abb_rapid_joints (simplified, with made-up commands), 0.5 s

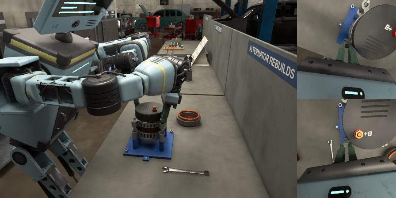R joints 116 24 -89 79 101 -101 -133, 527 -128 1001, -20 -3 -98, -17 99 0, 12. L joints 125 11 -95 111 88 -88 110, 403 -13 1002, 21 4 -98, 17 -98 -1, 12. Torso joints 436. Base. Camera 569 -885 1397, -12 92 -38, 99 12 -2
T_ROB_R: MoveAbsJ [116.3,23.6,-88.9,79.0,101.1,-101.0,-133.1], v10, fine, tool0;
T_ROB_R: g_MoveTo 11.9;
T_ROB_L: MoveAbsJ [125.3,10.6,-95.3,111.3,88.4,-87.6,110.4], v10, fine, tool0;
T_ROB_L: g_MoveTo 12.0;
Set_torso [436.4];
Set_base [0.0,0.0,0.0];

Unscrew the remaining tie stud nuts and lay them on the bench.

T_ROB_R: MoveAbsJ [116.2,30.2,-88.1,84.8,104.0,-92.7,-88.2], v60, fine, tool0;
T_ROB_R: g_MoveTo 26.9;
T_ROB_L: MoveAbsJ [123.2,17.9,-93.1,115.4,87.5,-80.2,62.0], v60, fine, tool0;
T_ROB_L: g_MoveTo 27.0;
Set_torso [435.3];
